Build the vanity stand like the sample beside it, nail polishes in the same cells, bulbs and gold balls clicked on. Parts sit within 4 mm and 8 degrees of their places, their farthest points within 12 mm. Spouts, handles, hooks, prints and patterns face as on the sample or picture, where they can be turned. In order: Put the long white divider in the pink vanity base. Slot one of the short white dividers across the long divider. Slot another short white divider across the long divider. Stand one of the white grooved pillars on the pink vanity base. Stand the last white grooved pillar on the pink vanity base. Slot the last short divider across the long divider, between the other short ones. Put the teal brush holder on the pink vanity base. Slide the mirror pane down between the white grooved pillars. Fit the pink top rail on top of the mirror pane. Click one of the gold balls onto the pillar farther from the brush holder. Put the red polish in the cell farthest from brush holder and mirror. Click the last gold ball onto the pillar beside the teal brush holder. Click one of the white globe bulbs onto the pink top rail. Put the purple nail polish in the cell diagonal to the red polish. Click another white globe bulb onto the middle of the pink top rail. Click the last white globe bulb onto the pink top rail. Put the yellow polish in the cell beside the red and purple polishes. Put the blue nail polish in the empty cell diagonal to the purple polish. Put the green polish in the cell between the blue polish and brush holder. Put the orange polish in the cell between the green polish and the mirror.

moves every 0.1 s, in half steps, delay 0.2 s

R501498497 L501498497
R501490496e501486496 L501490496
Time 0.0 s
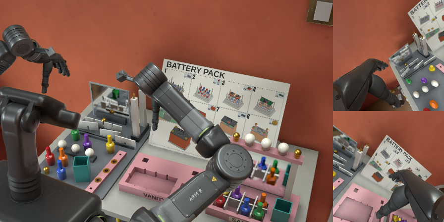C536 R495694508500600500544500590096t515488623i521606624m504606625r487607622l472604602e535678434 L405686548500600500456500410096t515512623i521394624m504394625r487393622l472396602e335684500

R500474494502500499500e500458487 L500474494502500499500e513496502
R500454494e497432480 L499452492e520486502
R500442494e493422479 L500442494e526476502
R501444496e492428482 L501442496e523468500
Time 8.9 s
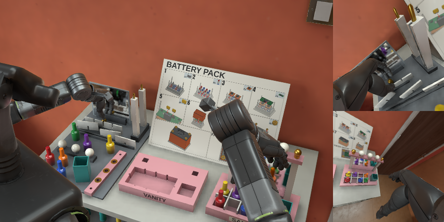C536 R549673428500600499585500553096t515488623i521606624m504606625r487607622l472604602e543653342 L440737568503600506460506409019t515471625i524436625m506436625r490460567l478461560e359698507

L499514498
L499506498
hold
hold
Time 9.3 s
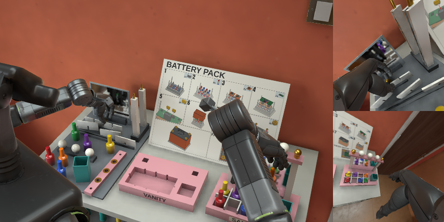C536 R549673428500600499585500553096t515488623i521606624m504606625r487607622l472604602e543653342 L440741568503600507460507409019t515471625i524436625m506436625r490460567l478461560e359700506

hold
hold
R499496496 L499496498
L497494499
R499496496
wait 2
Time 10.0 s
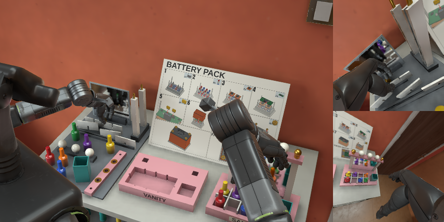C536 R549673428500600499585500553096t515488623i521606624m504606625r487607622l472604602e543653342 L440741568503600507460507409019t515471625i524436625m506436625r490460567l478461560e359700505

L503510497
L506524498
L506534498
L502532499499500498500
L501520497
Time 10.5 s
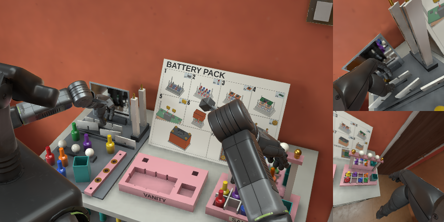C536 R549673428500600499585500553096t515488623i521606624m504606625r487607622l472604602e543653342 L440743568503600507460507409019t515471625i524436625m506436625r490460567l478461560e359701505

hold
hold
Lt500496500i500501501m500503500
Lt500494500i500503501m500505500
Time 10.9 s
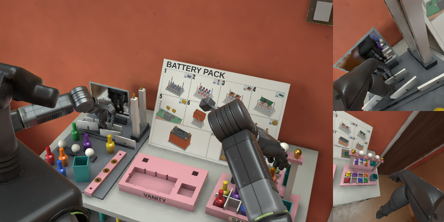C536 R549673428500600499585500553096t515488623i521606624m504606625r487607622l472604602e543653342 L441748568503600506460507409019t515471625i524436625m506436625r490460567l478461560e360703504

L497498499t500494500i500504500m500505500
Lt500494500i500507500m500505500
Lt500495500i500506500m500505500
Lt500495500i500506500m500505500
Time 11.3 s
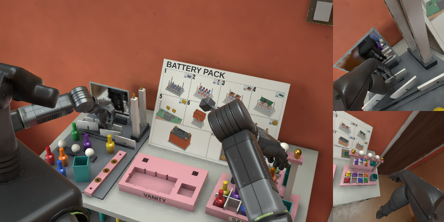C536 R549673428500600499585500553096t515488623i521606624m504606625r487607622l472604602e543653342 L441748568503600506460507409009t515465625i524440626m506441626r490460567l478461560e360703504

L499494498t500495500i500507500m500506500
L499478498t500496499i499502499m500502499r500500499l501500499
L499460496t500491496i499504497m500503497r500500498l501500498
L497434480t501486494i498505497m500505496r500500497l501500497
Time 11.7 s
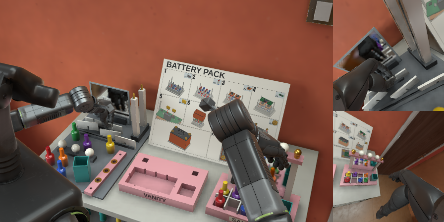C536 R549673428500600499585500553096t515488623i521606624m504606625r487607622l472604602e543653342 L441748568503600506460507409001t515462626i524446627m506446627r490460567l478461560e360703504

L498418458r500500497
L501416434500498500500m499506497r500500497l501500497e477470508
L505426413i499507498r500500497e481476505
L512442398497498499500r500500497l500500498
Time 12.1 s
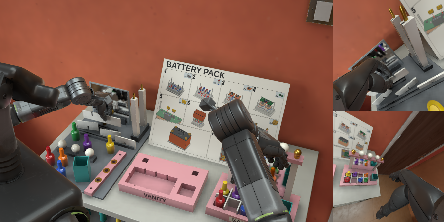C536 R549673428500600499585500553096t515488623i521606624m504606625r487607622l472604602e543653342 L440737564503600506460507409000t515460624i524445625m507445625r490460564l479461557e357700505

L520456391r500500497l500500498
L531472387
L541486389r500499497l500499498
L550498392
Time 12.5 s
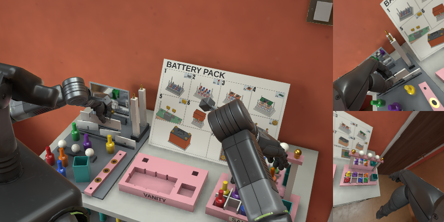C536 R549673428500600499585500553096t515488623i521606624m504606625r487607622l472604602e543652342 L443724543504600506462507408000t515460624i524446626m506446625r491460560l479461554e355697506

L556504397497500499500
L564510400497498499500r499499499l500499499e585538495
L570516405
L574520411
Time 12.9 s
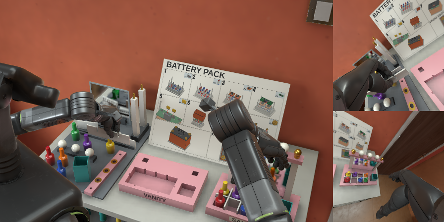C536 R549673428500600499585500553096t515488623i521606624m504606625r487607622l472604602e543652342 L454724521505600505462507408000t515460624i524446626m506446625r491459558l479460552e366704506

L581524418i498506497r500499499l500499499
L588524426497500499500
L591524433e602520470
L590528444499498498500e593512468
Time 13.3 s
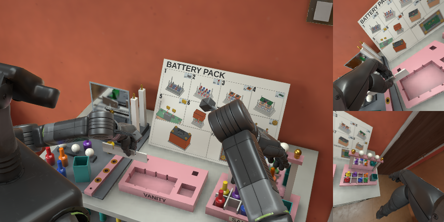C536 R549673428500600499585500553096t515488623i521606624m504606625r487607622l472604602e543652342 L470728504505600505463506407000t515460624i524446625m506446625r490458557l478458551e386711502

L584532455499498498500
L558538473
L526538489
L506526498
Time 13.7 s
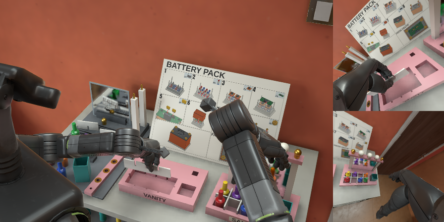C536 R549673428500600499585500553096t515488623i521606624m504606625r487607622l472604602e543653342 L486734494505600504464506407000t515460624i524446625m506446625r490458556l478458551e405715495

hold
hold
hold
hold
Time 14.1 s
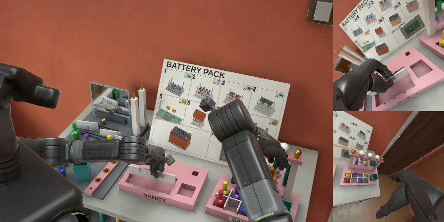C536 R549673428500600499585500553096t515488623i521606624m504606625r487607622l472604602e543653342 L490739492505600504464505407000t515460624i524446625m506446625r490458556l478458551e407717493

hold
L496498501
L494498502
hold
hold
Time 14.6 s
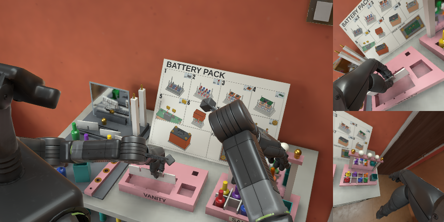C536 R549673428500600499585500553096t515488623i521606624m504606625r487607622l472604602e543653342 L490739492505600504464506407000t515460624i524446625m506446625r490458556l478458551e407717493

hold
L498500501503498501500
L499504503506498504500
L498506501506498504500
L498508501
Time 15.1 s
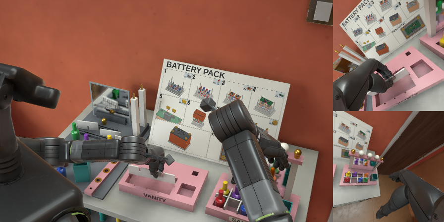C536 R549673428500600499585500553096t515488623i521606624m504606625r487607622l472604602e543653342 L489739493505600504464506407000t515460624i524446625m506446625r490458556l478458551e406717493

L497510499
L496508499
L496504499
L496502501501500502500
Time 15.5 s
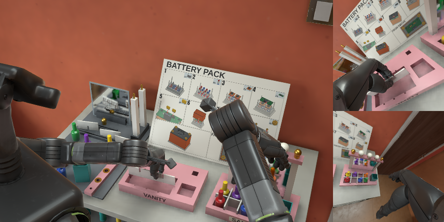C536 R549673428500600499585500553096t515488623i521606624m504606625r487607622l472604602e543653342 L489741493503600507465507407000t515460624i524446625m506446625r490458556l478458551e407717492

L498504501501500504500
L500506500501500504500
L499508498501500504500
L499510498
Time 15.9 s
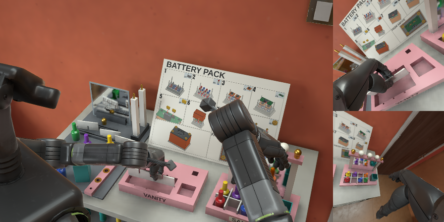C536 R549673428500600499585500553096t515488623i521606624m504606625r487607622l472604602e543653342 L489743493502600507465507407000t515460624i524446625m506446625r490458556l478458551e407717492

L499510498
L498510501
L498510501
L498512501
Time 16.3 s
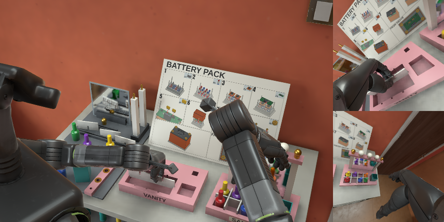C536 R549673428500600499585500553096t515488623i521606624m504606625r487607622l472604602e543653342 L489745493500600508464507407000t515460624i523446625m506446625r490458556l478458551e408718491

L497510499
L497506499
hold
hold
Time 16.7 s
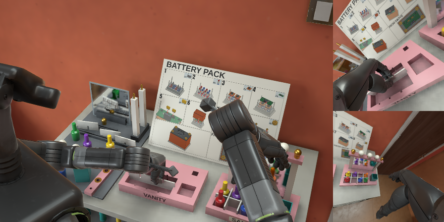C536 R549673428500600499585500553096t515488623i521606624m504606625r487607622l472604602e543653342 L490748493500600508464507407000t515460624i523446625m506446625r490458556l478458551e407719491

Lt502488496i499506498r500499499
Lt501494498i499503499m500503499r500499500
Lt500501500i499500500m500499500r500501500
Li500499500r500501500
Lt500501500i500498500m500498500
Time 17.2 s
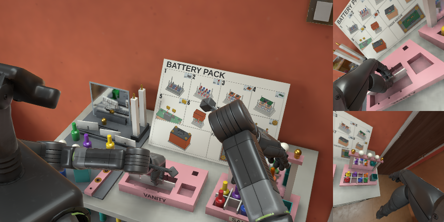C536 R549673428500600499585500553096t515488623i521606624m504606625r487607622l472604602e543653342 L490748493500600508464507407000t515460624i523446625m506445625r490457556l478458551e407719491

Lt500502500i500498500m500498500
Lt500503500i500497500m500497500
Lt500506500i500494500m500494500r500501504l500501501
Lt500506500l501502505
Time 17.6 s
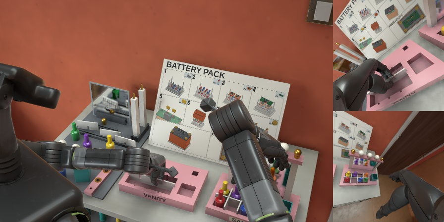C536 R549673428500600499585500553096t515488623i521606624m504606625r487607622l472604602e543653342 L489748493500600508464507407005t515463624i523443625m506443625r490458556l478458551e407719491

Lr500501507l500502504
Ll501502504
L498488501r500501503l501502503
L498470501r500500502
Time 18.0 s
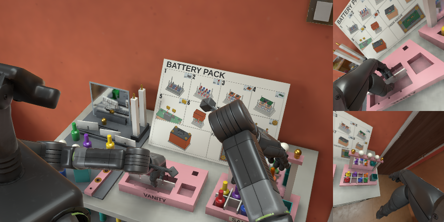C536 R549673428500600499585500553096t515488623i521606624m504606625r487607622l472604602e543653342 L489748493500600508464507407016t515469624i523438625m506437625r490460562l478460555e407719491

L491458510t500502500i500498500m500498500r500500502l500500502e502482516
L478456523500498500500e489480523
L460466548500496500500r500500501e465482532
L444476569499496498500l500499501e440486534
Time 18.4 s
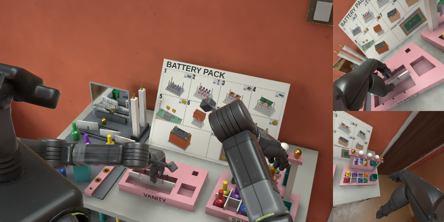C536 R549673428500600500585500553096t515488623i521606624m504606625r487607622l472604602e543653342 L489742494500600508465507407018t515470624i523437625m506436625r490460565l479462558e408717492

L433480584e424484538
L430478587499496498500e419478536
L431476585e422474532
L431470585e424470530
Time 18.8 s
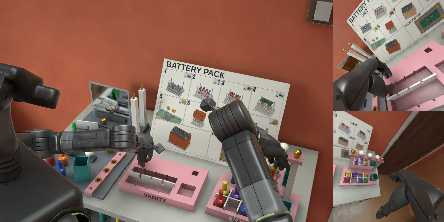C536 R549673428500600499585500553096t515488623i521606624m504606625r487607622l472604602e543653342 L478738508500600508467507406020t515471624i523436625m506435625r490460566l479461559e397714499

L431470587500498500500e424468525
L431470587499496498500e427466520
L430472587
L429478585
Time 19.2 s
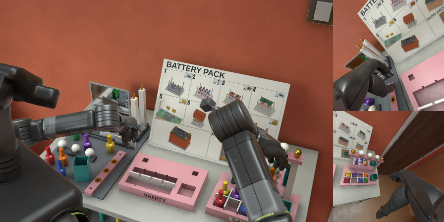C536 R549673428500600499585500553096t515488623i521606624m504606625r487607622l472604602e543653342 L464732526501600507469507405020t515471624i523436625m506435625r490460566l479461559e381708505

L430486587500496500500
L430498587
L434516583499496498500
L442538574501496497500
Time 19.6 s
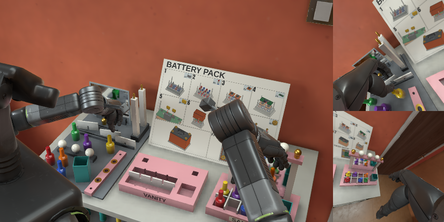C536 R549673428500600499585500553096t515488623i521606624m504606625r487607622l472604602e543652342 L450729543501600507471507405020t515471624i523436625m506435625r490460566l479461559e367701507

L457552552e465496491
L476552528
L491536510
L496516501500498500500
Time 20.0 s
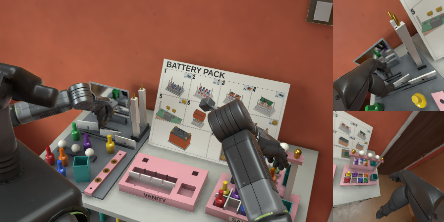C536 R549673428500600499585500553096t515488623i521606624m504606625r487607622l472604602e543653342 L440737557502600507473507404020t515471624i523436625m506435625r490460566l479461559e357699506

L499502498
hold
hold
hold
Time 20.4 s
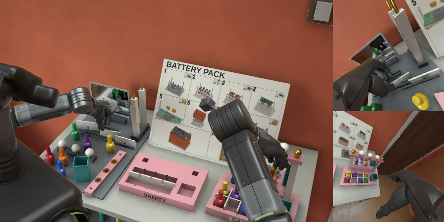C536 R549673428500600499585500553096t515488623i521606624m504606625r487607622l472604602e543653342 L440741557502600507474507404020t515471624i523436625m506435625r490460566l479461559e356700505

hold
L501498497
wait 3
L499512498
L499526498
L499536498
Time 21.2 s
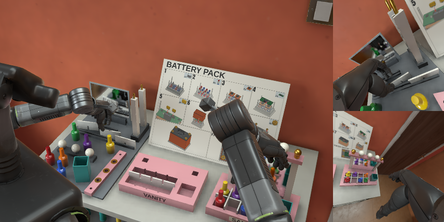C536 R549673428500600499585500553096t515488623i521606624m504606625r487607622l472604602e543653342 L440741557502600507474507404020t515471624i523436625m506435625r490460566l479461559e357700505

L499532498
L499518498
L497506499
hold
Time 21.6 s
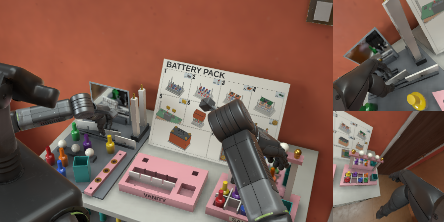C536 R549673428500600499585500553096t515488623i521606624m504606625r487607622l472604602e543653342 L440747557502600507473507404020t515471624i523436625m506435625r490460566l479461559e357702504

Lt500498500i500503500m500503500
Lt500495500i500505500m500505500
Li500505500m500505500
Lt500496500i500505500m500505500
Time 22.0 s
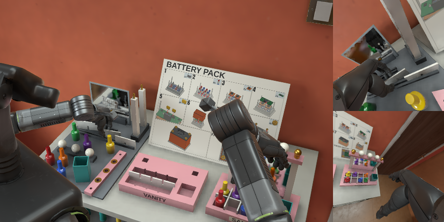C536 R549673428500600499585500553096t515488623i521606624m504606625r487607622l472604602e543653342 L440748557502600507474507404020t515471624i523436625m506435625r490460566l479461559e357703504

Lt500496500i500505500m500505500
Lt500496500i500506500m500505500
Lt500496500i500506500m500505500
Lt500496500i500505500m500505500
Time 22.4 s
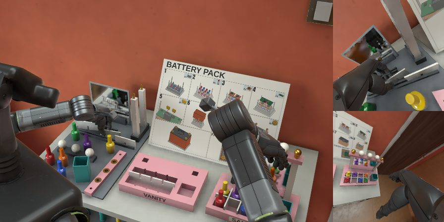C536 R549673428500600499585500553096t515488623i521606624m504606625r487607622l472604602e543653342 L440748557502600507474507404007t515465624i523443626m506443626r490460566l479461559e357703504

Lt500499499i500502499m500501499
Lt501493498i499503498m500502498r500500499l500500499
Lt502488496i499505498m500504497r500500497l500500497
Lt502487495i499505498m500505497l501500497
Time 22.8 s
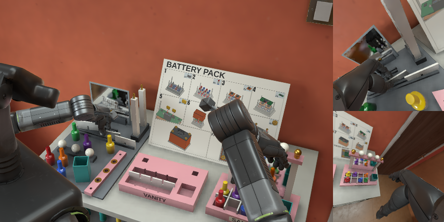C536 R549673428500600499585500553096t515488623i521606624m504606625r487607622l472604602e543653342 L440748557502600507474507404001t515463625i524448626m506447626r490460566l479461559e357702504

L499494498i498507497m500506497r500500497
L499480498t501488496m499507497r500500497l501499498
L501462497500502500500l500500498
L504444494500512500500r500500497l500500498
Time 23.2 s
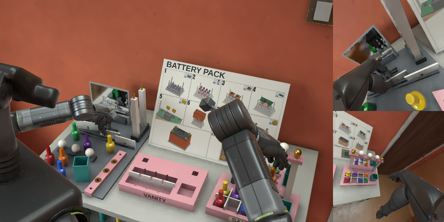C536 R549673428500600499585500553096t515488623i521606624m504606625r487607622l472604602e543653342 L440748557502600507474507404000t515461624i524448625m507446625r490460563l479461556e357702504

L508436487500524500500r500500497l500500498
L512438481500532500500
L516444473500538500500r500499498l500499498
L522452467499540498500
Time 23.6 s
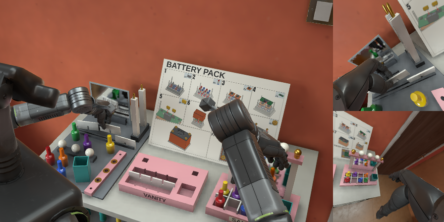C536 R549673428500600499585500553096t515488623i521606624m504606625r487607622l472604602e543653342 L440740556502600507468507405000t515462624i523448625m506447625r491460560l479460554e355699505

L526458461499540498500
L530466455499540498500r499499499l500499499e494480506
L532472452500540500500
L536482447500540500500
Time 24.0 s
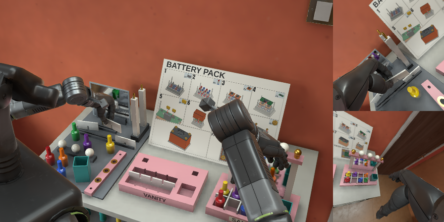C536 R549673428500600499585500553096t515488623i521606624m504606625r487607622l472604602e543653342 L445729550504600506442507419000t515462624i523448625m506447625r491459557l479459552e353694506

L537488444500540500500r500498499
L540496439499538498500
L541500438499540498500
L541506438500540500500
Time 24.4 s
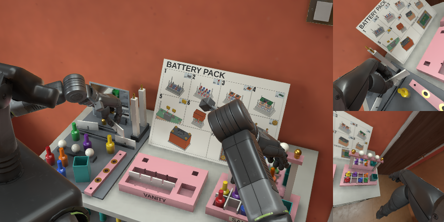C536 R549673428500600499585500553096t515488623i521606624m504606625r487607622l472604602e543653342 L452725539506600504422507438000t515462624i523448625m506447625r490458556l478458551e354693508

L542506440500540500500
L540510439500538500500
L538510441499538498500
L538510441499540498500
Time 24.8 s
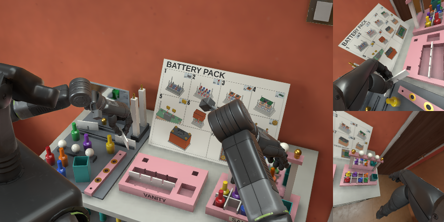C536 R549673428500600499585500553096t515488623i521606624m504606625r487607622l472604602e543653342 L460726528507600503409507459000t515462624i523448625m506447625r490457556l478458551e359695508

L538508446500540500500
L535506449500540500500
L530504453500540500500
L527502458499540498500
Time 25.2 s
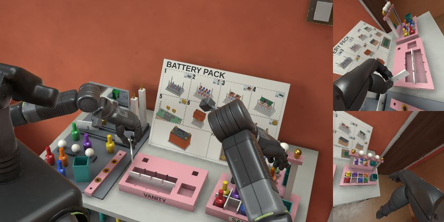C536 R549673428500600499585500553096t515488623i521606624m504606625r487607622l472604602e543653342 L469728515508600501401508489000t515462624i523448625m506447625r490457556l478458551e365698509

L523502464499538498500
L519506470500538500500
L515510476500538500500
L509522484498528501500
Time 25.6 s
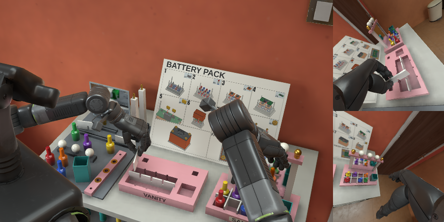C536 R549673428500600499585500553096t515488623i521606624m504606625r487607622l472604602e543652342 L475729507508600499402508516000t515462624i523448625m506447625r490457556l478458551e372699509

L504528492498516501500
L501522496
hold
hold
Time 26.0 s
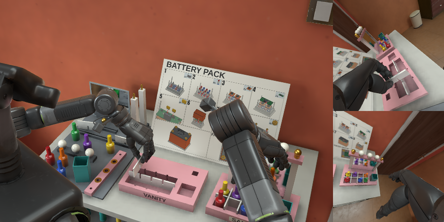C536 R549673428500600499585500553096t515488623i521606624m504606625r487607622l472604602e543653342 L477734503507600496407507536000t515462624i523448625m506447625r490457556l478458551e377701509

hold
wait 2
L496498501
hold
hold
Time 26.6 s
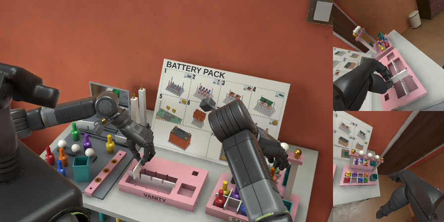C536 R549673428500600499585500553096t515488623i521606624m504606625r487607622l472604602e543653342 L477735503507600496407507536000t515462624i523448625m506447625r490457556l478458551e377702508

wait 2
L499502498
L501508497501498504500
L501510497502496506500
L501508497501496504500
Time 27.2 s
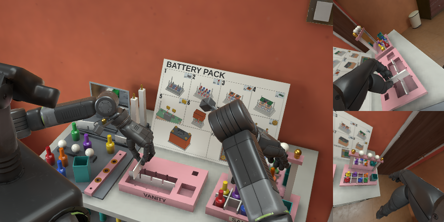C536 R549673428500600499585500553096t515488623i521606624m504606625r487607622l472604602e543653342 L477735503506600497407507536000t515462624i523448625m506447625r490457556l478458551e377702508

L501510497501498502500
L499512498
L497510499502500499500
L497508497508500497500
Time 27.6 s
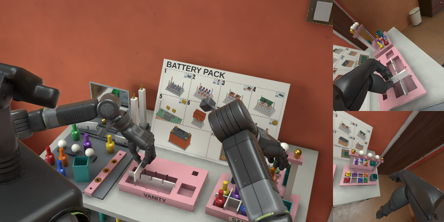C536 R549673428500600499585500553096t515488623i521606624m504606625r487607622l472604602e543653342 L478738503504600497406504534000t515462624i523448625m506447625r490457556l478458551e378702508

L496508495513500495500
L496508495511500496500
L497508497
L497508499
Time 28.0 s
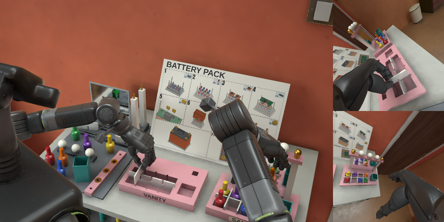C536 R549673428500600499585500553096t515488623i521606624m504606625r487607622l472604602e543653342 L478740503505600502406504534000t515462624i523448625m506447625r490457556l478458551e377703508

L497504499
L499502498498500501500
L500502500492500503500
L499506504489500504500
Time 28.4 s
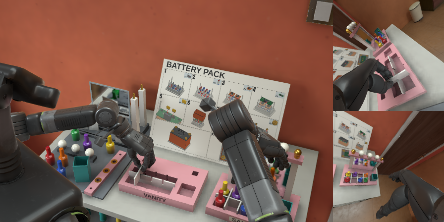C536 R549673428500600499585500553096t515488623i521606624m504606625r487607622l472604602e543653342 L477742503506600504406504534000t515462624i523448625m506447625r490457556l478458551e376704507

L499508504491500503500i499506498m500505497
L499510503
L499510498498500501500
L497510499
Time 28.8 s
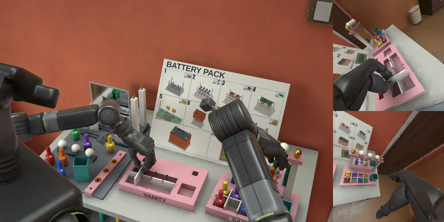C536 R549673428500600499585500553096t515488623i521606624m504606625r487607622l472604602e543653342 L478744503504600498406504534000t515461624i523447625m506447625r490457556l478458551e378704507

L497510499
L498510501
L497510499
L497510499
